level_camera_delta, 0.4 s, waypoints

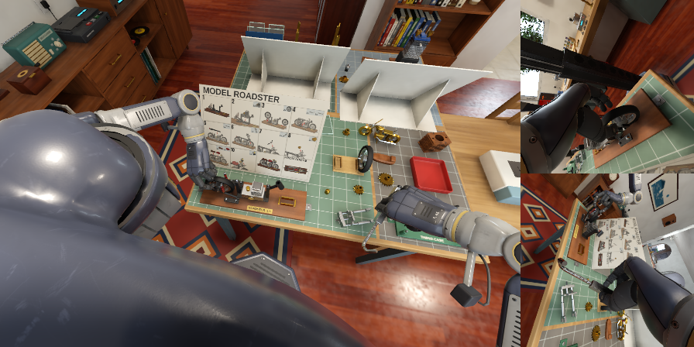R 304 481 157, 12 93 34, -84 -9 54, 3, tips 15 34 124, 16 59 125, 7 45 63, -10 43 56, -22 41 51. L -161 591 310, 40 91 -8, 20 0 98, 34, tips 15 -22 124, 24 -71 126, 6 -71 125, -10 -40 63, -22 -39 58. Base. Head 29 62. Camera 705, 0 88 48, 100 0 0

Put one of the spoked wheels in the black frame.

R500500500500500500497t502519493i503481492m500500500r500500500l500500500 L499493500500500500501t500500500i500500500r500500504l500500501 B500500500
